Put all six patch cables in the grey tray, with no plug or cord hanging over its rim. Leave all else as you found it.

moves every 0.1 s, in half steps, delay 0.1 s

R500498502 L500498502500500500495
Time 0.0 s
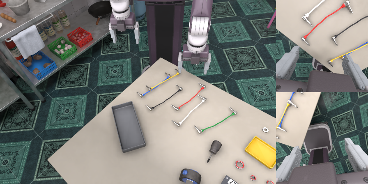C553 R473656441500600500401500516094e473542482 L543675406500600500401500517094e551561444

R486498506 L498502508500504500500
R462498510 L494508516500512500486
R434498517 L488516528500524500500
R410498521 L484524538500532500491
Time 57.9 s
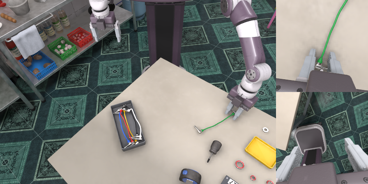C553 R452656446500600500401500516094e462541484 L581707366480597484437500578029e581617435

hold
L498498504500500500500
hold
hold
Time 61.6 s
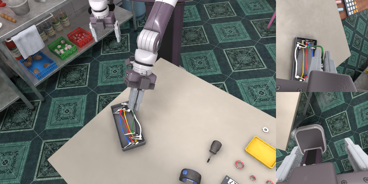C553 R452656446500600500401500516094e462541484 L479655350469577445414453482010e529591440

L490498502
hold
hold
hold
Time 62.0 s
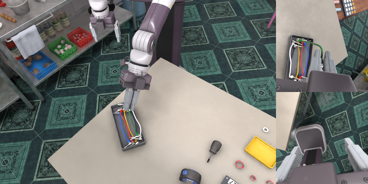C553 R452656446500600500401500516094e462541484 L476655350469576444415451481010e528593441

hold
hold
L506496502
hold
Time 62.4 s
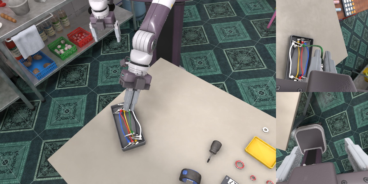C553 R452656446500600500401500516094e462541484 L476655350469576444415451481010e528593441

hold
L502498504
hold
hold
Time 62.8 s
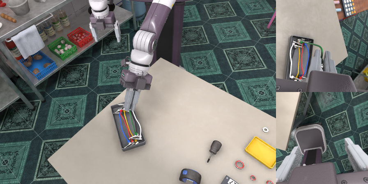C553 R452656446500600500401500516094e462541484 L477655350469576444415451481010e528593441

hold
hold
hold
hold
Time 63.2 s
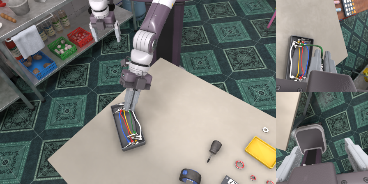C553 R452656446500600500401500516094e462541484 L477655350469576444415451481010e528593441

hold
hold
hold
hold
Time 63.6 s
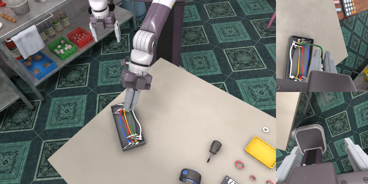C553 R452656446500600500401500516094e462541484 L477655350469576444415451481010e528593441

hold
hold
hold
hold
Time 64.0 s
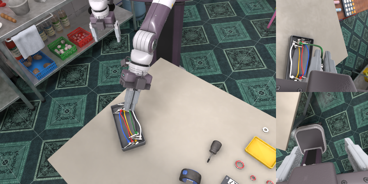C553 R452656446500600500401500516094e462541484 L477655350469576444415451481010e528593441

hold
hold
hold
hold
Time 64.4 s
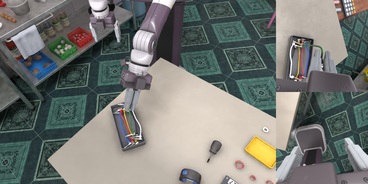C553 R452656446500600500401500516094e462541484 L477655350469576444415451481010e528593441

hold
hold
hold
hold
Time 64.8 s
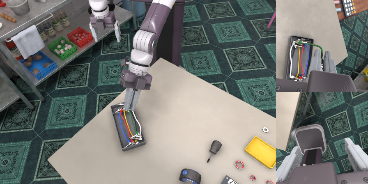C553 R452656446500600500401500516094e462541484 L477655350469576444415451481010e528593441

hold
hold
L504520498492500504500
L506544494486500506500
